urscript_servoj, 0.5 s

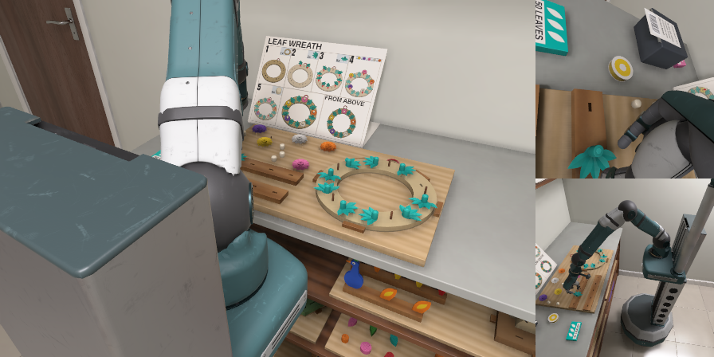R joints -34 44 93 20 -15, 551 334 82, -9 -25 -97, 67 70 -24, 16, tips 15 25 125, 15 69 125, 7 43 74. Torso joints 642. Base. Camera -195 -259 595, 69 46 -56, 54 -84 -3
servoj([-0.5881, 0.7650, 1.6208, 0.3405, -0.2651])
rq_move(214)
set_thumb([0.015, 0.025, 0.125])
set_index([0.015, 0.069, 0.125])
set_middle([0.007, 0.043, 0.074])
set_torso([0.642])
set_base([0.000, 0.000, 0.0000])

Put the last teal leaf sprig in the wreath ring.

servoj([-0.5906, 0.7708, 1.6186, 0.3373, -0.2627])
rq_move(216)
set_index([0.015, 0.068, 0.126])
set_middle([0.007, 0.044, 0.074])
set_base([0.000, 0.000, 0.0002])
